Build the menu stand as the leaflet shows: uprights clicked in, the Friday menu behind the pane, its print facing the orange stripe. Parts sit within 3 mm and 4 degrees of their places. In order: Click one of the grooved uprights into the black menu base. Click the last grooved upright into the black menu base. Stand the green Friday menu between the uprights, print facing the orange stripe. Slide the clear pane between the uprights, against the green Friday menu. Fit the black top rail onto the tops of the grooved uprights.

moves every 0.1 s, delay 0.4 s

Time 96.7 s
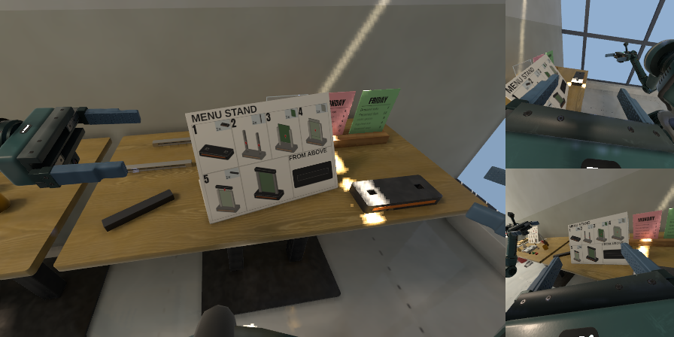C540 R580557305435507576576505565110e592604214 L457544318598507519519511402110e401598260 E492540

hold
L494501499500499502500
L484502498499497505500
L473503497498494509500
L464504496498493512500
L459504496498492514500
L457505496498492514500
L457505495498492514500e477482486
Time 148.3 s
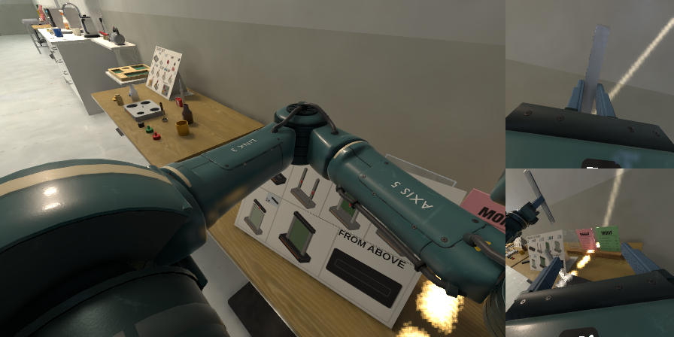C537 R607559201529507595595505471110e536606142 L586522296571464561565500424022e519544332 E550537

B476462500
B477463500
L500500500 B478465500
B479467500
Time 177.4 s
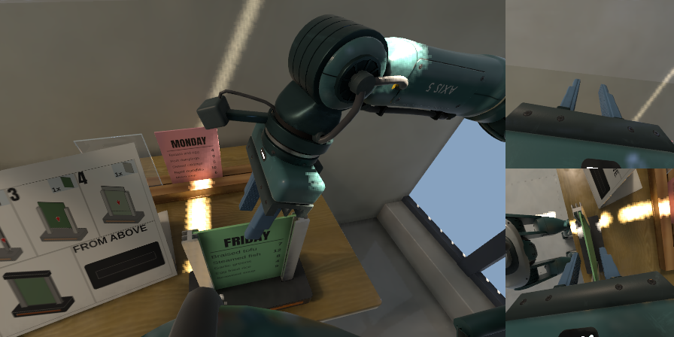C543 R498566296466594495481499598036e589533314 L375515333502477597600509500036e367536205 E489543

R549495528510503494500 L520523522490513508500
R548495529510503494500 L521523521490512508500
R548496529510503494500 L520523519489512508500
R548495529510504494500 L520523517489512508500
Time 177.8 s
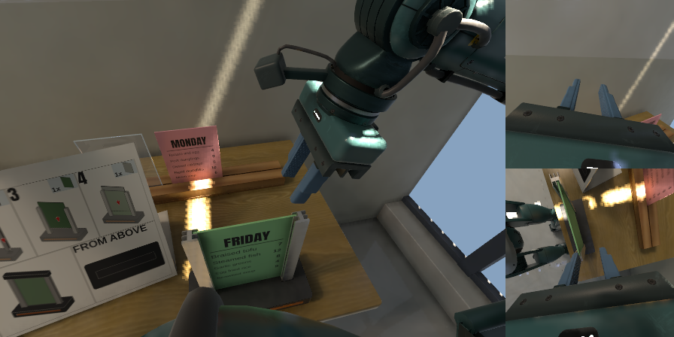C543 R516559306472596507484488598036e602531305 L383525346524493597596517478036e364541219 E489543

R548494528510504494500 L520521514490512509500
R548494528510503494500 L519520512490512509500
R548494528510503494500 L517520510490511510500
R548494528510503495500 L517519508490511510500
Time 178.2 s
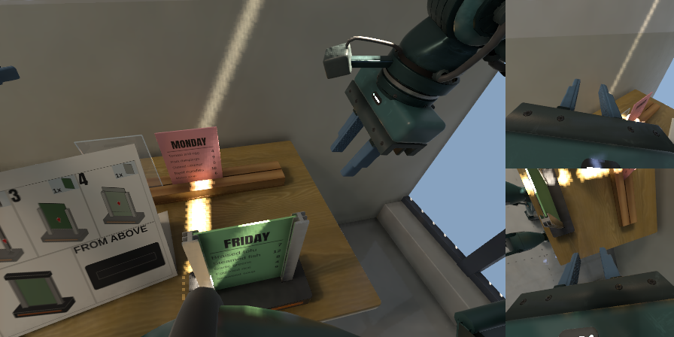C543 R534558316480596520487477596036e616533292 L391534354539508592589523460036e365545232 E489543

R547493527510503495500 L516517507490511510500e508493527
R544494526510503495500 L515516506489511510500e509490526
R536495521508503495500 L513515504489510510500
R526497515506502497500 L511514502489510510500
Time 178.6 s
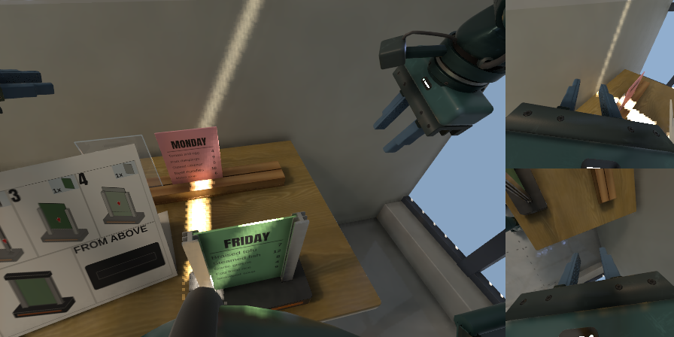C543 R558555330490593537489462592036e624536279 L400545360553530579575527439036e367546244 E489543

R513498508 L509512500489510511500
R504499503501501499500 L508510499490509511500
L507508498489509511500
L505506496489508512500
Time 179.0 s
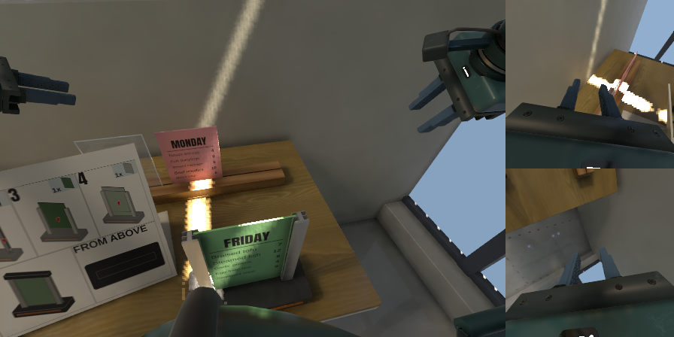C543 R576552341498587549490451587036e628537269 L406551363559550563559526424036e371542255 E489543

L504503495489508512500
L503501494489508512500
L501499493488507512500
L500497492488506512500
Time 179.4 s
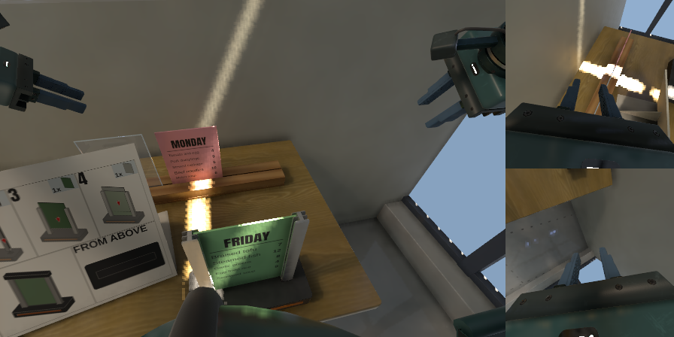C543 R580552343500586551490449586036e628537268 L409555363558566548546523414036e377538265 E489543

L500497491489506512500
L500500492490505511500
L500508495492504509500
L502514497495503505500
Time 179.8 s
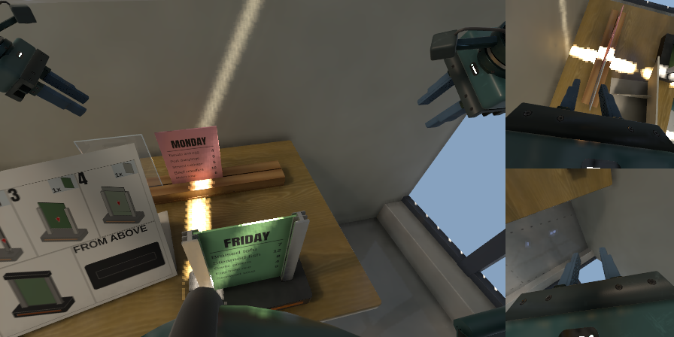C543 R580552343501586551490449585036e628537268 L411557360548584527530513405036e383531273 E489543

L502512499498501502500
hold
hold
L500499500500500500500
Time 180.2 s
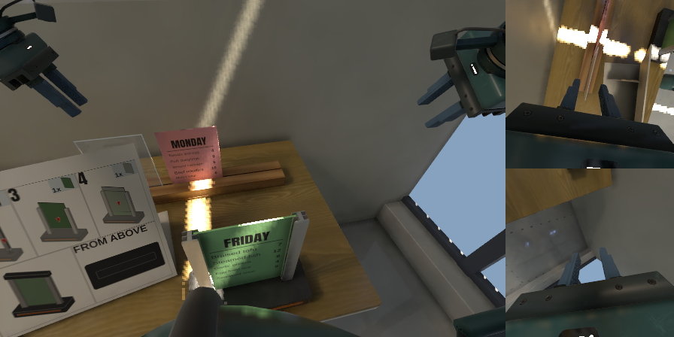C543 R580552343501586551490449585036e628537268 L411557357535593511521503402036e389527279 E489543

L500501500
L504509500
L509519501500501500500
L511524502
L510525501
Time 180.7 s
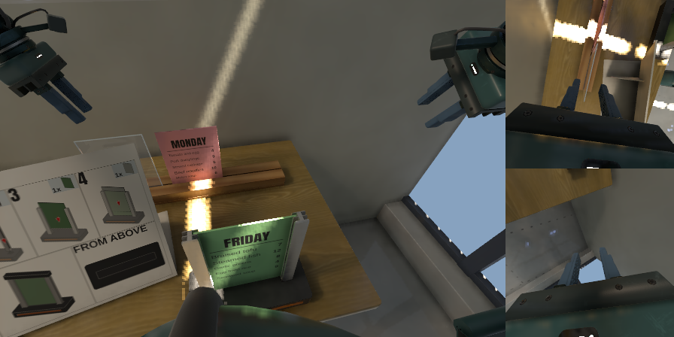C543 R580552343501586551490449585036e628537268 L411560357533594509520502402036e390528279 E489543

L507522501501500501500
L505519501
L503516501
L502514501
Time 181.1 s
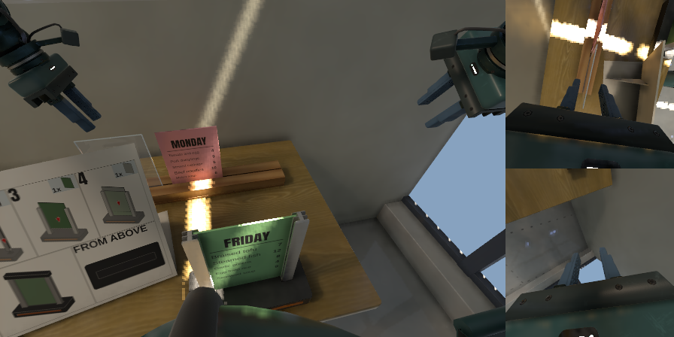C543 R580552343501586551490449585036e628537268 L414567357533594508519502402036e389531279 E489543

L501508501
hold
hold
L500499499500500500464
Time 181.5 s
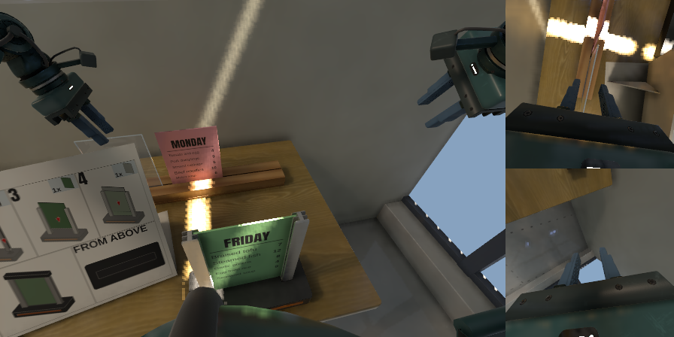C543 R580552343501586551490449585036e628537268 L417575357532594509519503402036e388535279 E489543

hold
L500500500
hold
hold
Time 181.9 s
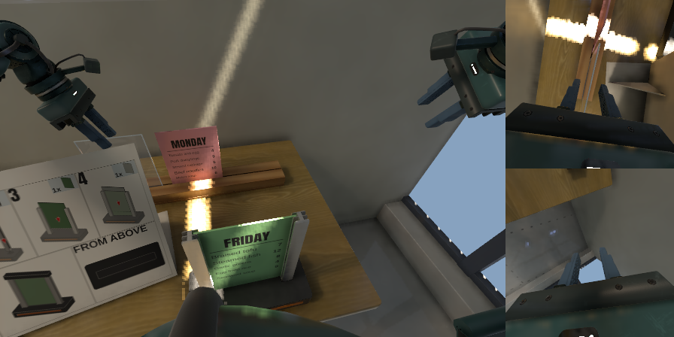C543 R580552343501586551490449585036e628537268 L417577357533594509519503402036e388536279 E489543

hold
hold
hold
hold
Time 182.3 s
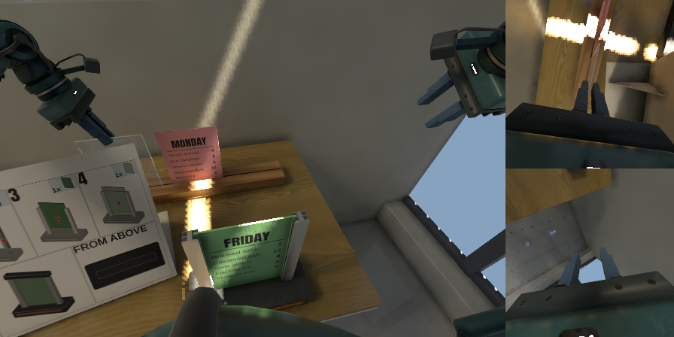C543 R580552343501586551490449585036e628537268 L417577357533594509519503402004e388536279 E489543

E501499
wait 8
L500489500
L500478500
L501470500
L502467498
L505463490
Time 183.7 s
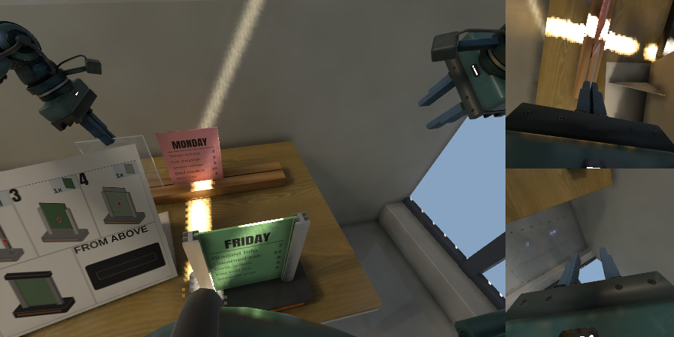C542 R580552342501586551491449586036e629537267 L417577358533594509519503402002e388536279 E489542

L511461482501500500500
L524466479e493484489
L537474483501500499500e498486494
L546484493
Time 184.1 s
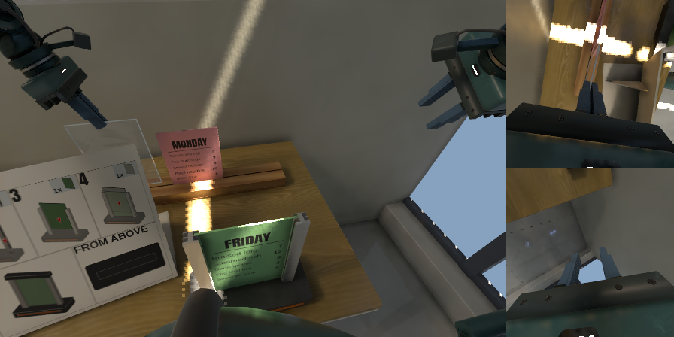C542 R580552342501586551491449586036e629537267 L418564357532594509519503402002e390531280 E489542

L551490503500501498500
L552494509
L551494510501501498500
L549489506
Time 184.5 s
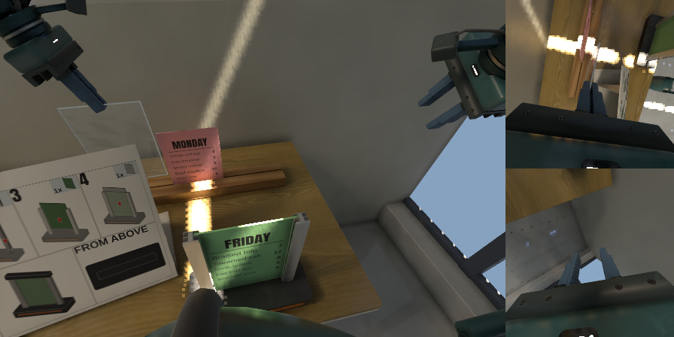C542 R580552343501586551491449585036e629538268 L430551349533594510519504402002e387524276 E489542

L547482500501501499500
L541474489501501499500
L533468479502501499500
L527466472
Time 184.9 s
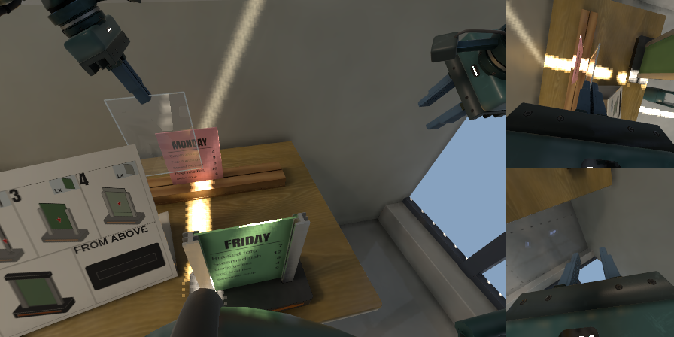C542 R580552342501586551491449586036e629537267 L452548352535593510518504402002e397522283 E489542

L524467468501501499500
L523469465e500480491
L522470463
L521472461500500500500
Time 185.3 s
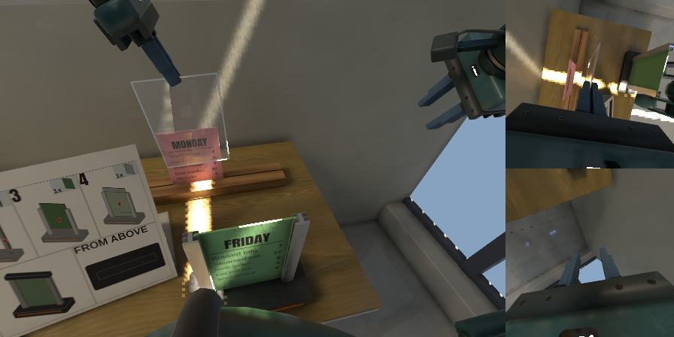C542 R580552343501586551491449586036e629537267 L468537346536593512516506402002e404516286 E489542

L521475460500500501500
L522477458
L523480457499499501500
L524483457498499501500
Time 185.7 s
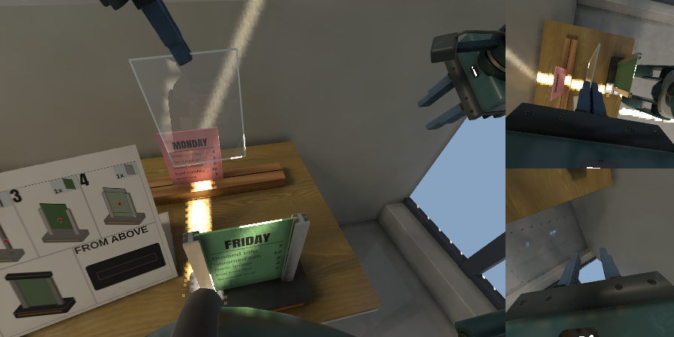C542 R580552343501586551491449585036e629538267 L478524331536592512516506401002e405508283 E489542

L525486457497499501500e512481492
L525488457496499500500e512482492
L524492460496499500500e512485494
L516504473497499500500
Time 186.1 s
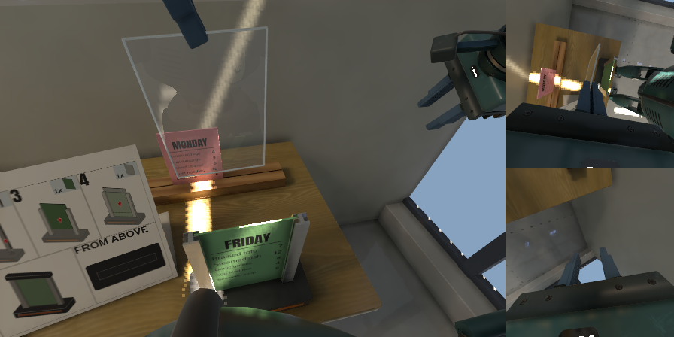C542 R580552343501586551491449586036e629538267 L487515312534593512517506402002e407500280 E489542

L508514486
L502512496
hold
hold
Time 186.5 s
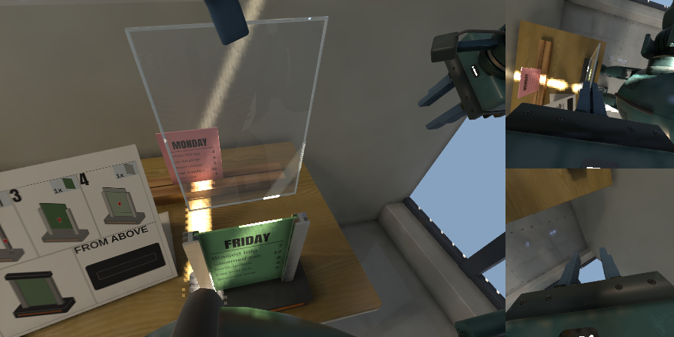C542 R580552343501586551491449585036e629538267 L497511295533594508519501402002e412493277 E489542

L500499500
hold
L499501499
L498503498
L498505498
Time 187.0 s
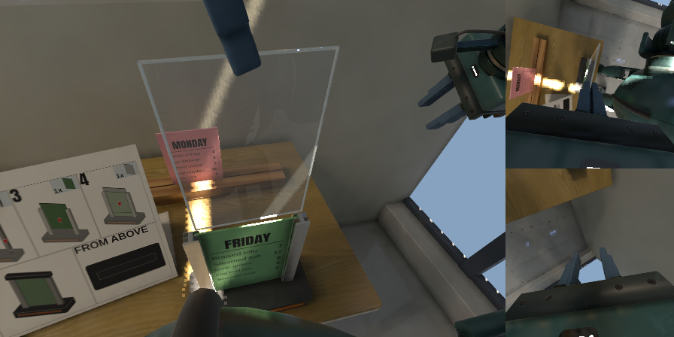C542 R580552343501586551491449585036e629537267 L498515293533594507519500402002e412493277 E489542

L499505498499500500500
L499505499
L500506500
L500506500
L500506500
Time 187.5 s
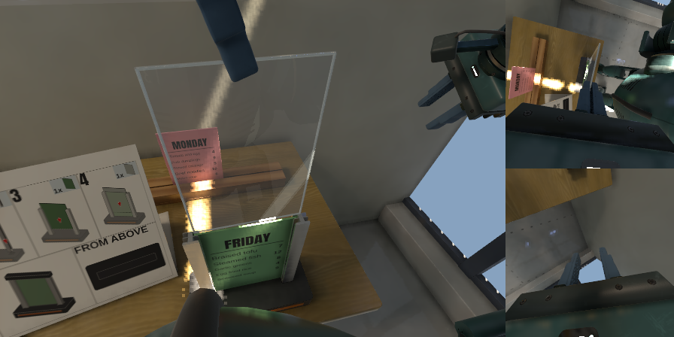C542 R580552342501586551491449586036e629537267 L498516292533594507519501402002e411494277 E489542

L500505500
L500500500
hold
hold
